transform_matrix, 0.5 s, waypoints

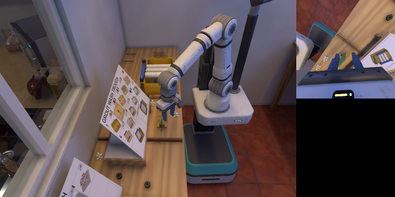R 334 -333 201, 0 0 -100, 63 -77 0, 40. Base. Camera 1034 -375 964, -74 -5 -67, 0 100 -8
matrix: 0.774 0.633 -0.003 0.334 0.633 -0.774 0.004 -0.333 0.000 -0.005 -1.000 0.201; gripper: 0.040
base: 0.000 0.000 0.000

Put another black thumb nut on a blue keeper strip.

matrix: 0.774 0.633 -0.004 0.335 0.633 -0.774 0.004 -0.333 -0.001 -0.006 -1.000 0.201
base: 0.105 0.000 -0.007
